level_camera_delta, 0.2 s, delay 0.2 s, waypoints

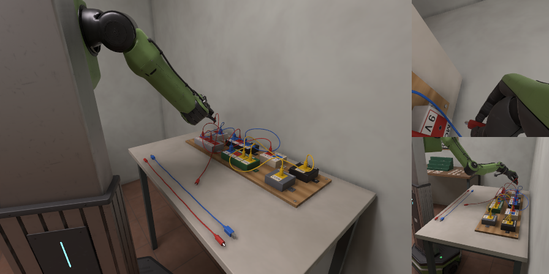R 40 327 1159, 65 72 24, -26 -9 96, 1, tips 15 36 124, 16 59 125, 7 44 64, -10 38 59. Base. Camera 1258, -1 36 93, 100 2 0

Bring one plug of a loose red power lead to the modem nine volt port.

R516542504489491488499t502516494i503482493m500500500r500500500 B500500500
